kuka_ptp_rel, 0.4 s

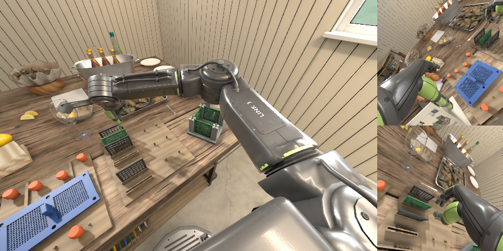R joints 99 7 -98 78 64 -72 72, 577 57 167, 2 -2 -100, 99 10 2, 20, tips 15 30 124, 23 65 126, 6 64 125, -10 40 66, -22 39 59. L joints 112 93 -71 118 -87 93 -154, 354 414 323, 1 -1 -100, -100 0 -1, 96, tips 15 12 123, 21 -106 124, 4 -106 125, -13 -107 122, -28 -104 102. Torso joints 334. Base. Camera 96 -31 545, 64 -30 -71, -42 -91 0

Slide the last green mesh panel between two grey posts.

R: PTP_REL {A1 -4.34, A2 -5.95, A3 0.05, A4 -9.33, A5 -0.43, A6 5.97, A7 -8.15}
R: GRIP(19.7)
L: PTP_REL {A1 0.01, A2 -0.05, A3 0.01, A4 0.15, A5 -0.03, A6 0.03, A7 0.17}
